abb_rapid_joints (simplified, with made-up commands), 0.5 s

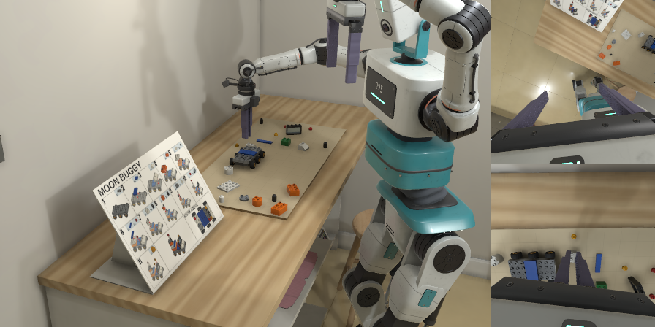R joints 73 80 -85 75 -90 79 -143, 412 -586 67, -1 0 -100, -67 -74 1, 13. L joints 162 29 -118 84 148 -110 50, 330 174 530, 0 0 -100, 0 -100 0, 128. Torso joints 382. Base. Camera 818 1492 923, -17 -89 -42, -98 19 0
T_ROB_R: MoveAbsJ [73.1,79.8,-84.7,75.4,-90.1,78.6,-142.6], v10, fine, tool0;
T_ROB_R: g_MoveTo 13.0;
T_ROB_L: MoveAbsJ [162.2,29.4,-118.1,84.5,148.5,-110.2,50.0], v10, fine, tool0;
T_ROB_L: g_MoveTo 128.0;
Set_torso [381.9];
Set_base [0.0,0.0,0.0];

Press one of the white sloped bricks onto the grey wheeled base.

T_ROB_R: MoveAbsJ [71.6,80.9,-85.3,78.4,-90.4,76.5,-140.1], v30, fine, tool0;
